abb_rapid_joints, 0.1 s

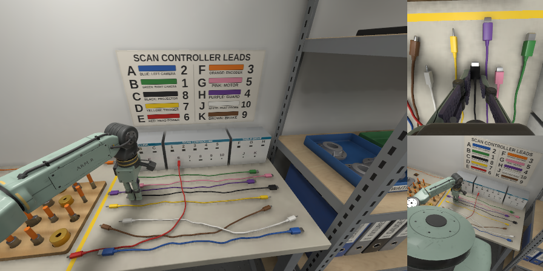R joints -75 106 87 103 -104 -90 -116, 682 193 12, 0 3 -100, 100 -3 0, 19. Torso joints 596. Base. Camera 246 -10 490, 86 -10 -49, -11 -99 0
MoveAbsJ [-75.3,105.6,86.9,103.3,-104.2,-90.2,-116.4], vmax, fine, tool0;
g_MoveTo 18.8;
Set_torso [596.5];
Set_base [0.0,0.0,0.0];

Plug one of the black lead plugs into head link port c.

MoveAbsJ [-75.3,105.8,86.5,103.1,-104.5,-90.5,-116.3], vmax, fine, tool0;
g_MoveTo 0.0;
Set_base [0.1,0.0,0.0];
